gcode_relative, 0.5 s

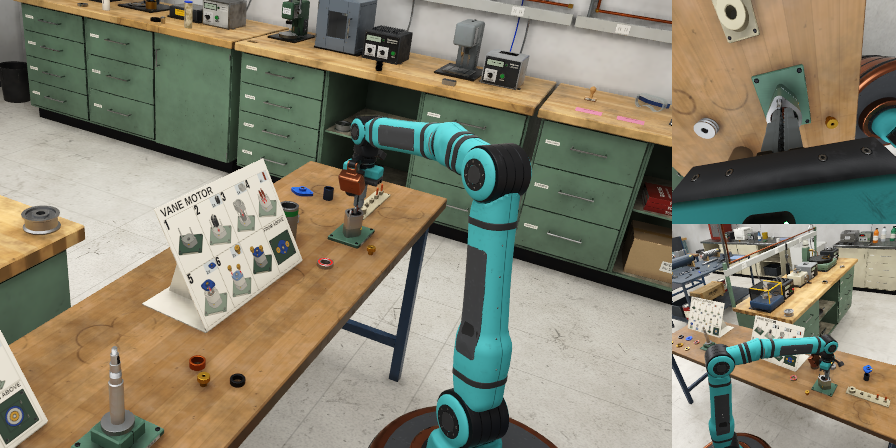R 453 -514 107, 0 0 -100, -97 25 0, 4. Camera 267 1308 924, 12 -89 -44, -98 -18 11

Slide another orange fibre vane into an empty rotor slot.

G91 G1 X0.6 Y0.5 Z-9.3 A0.3 B-0.2 C0.0 S18.7
